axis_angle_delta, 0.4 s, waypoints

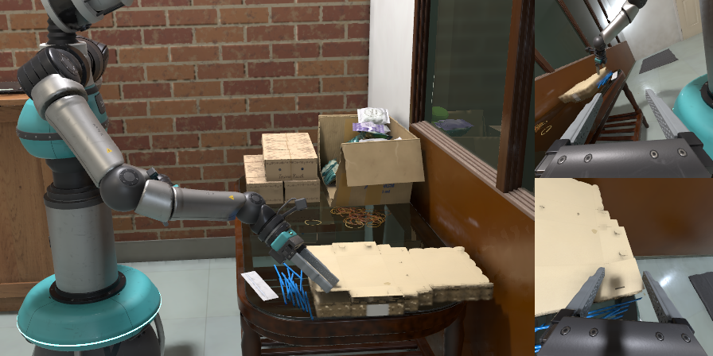R 578 -346 553, 68 -43 -59, -32 -90 29, 70. L 238 117 546, 32 -94 -7, -88 -27 -38, 80. Camera 394 -1491 1144, 5 95 -30, 100 -6 -2

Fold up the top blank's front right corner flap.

right position: -0.1 0.4 0.7; rotation: -0.99 0.11 0.02 7.3; gripper: 7.0
left position: 0.0 0.0 0.0
